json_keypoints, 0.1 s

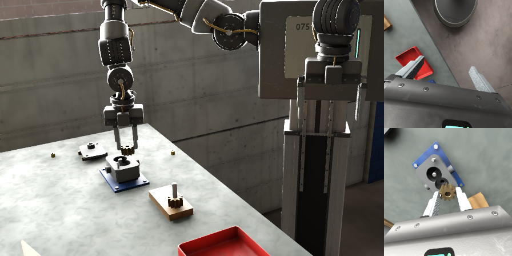R 204 -562 119, 0 0 -100, -29 96 0, 39. L 387 -1 300, 0 0 -100, 0 100 0, 110. Base. Camera 1336 -79 619, -91 -23 -35, -22 97 -4
{"right": {"points": [204.4, -562.4, 239.4, 213.1, -590.3, 119.4, 195.8, -534.1, 119.4]}, "left": {"points": [387.3, -1.4, 420.5, 387.1, 63.6, 300.5, 387.2, -66.4, 300.5]}, "base": [0.0, 0.0, 0.000]}

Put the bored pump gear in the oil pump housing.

{"right": {"points": [180.8, -594.0, 232.2, 188.3, -616.4, 112.3, 172.4, -573.0, 112.1]}, "left": {"points": [387.1, -1.8, 420.4, 387.0, 63.2, 300.4, 387.1, -66.8, 300.3]}}
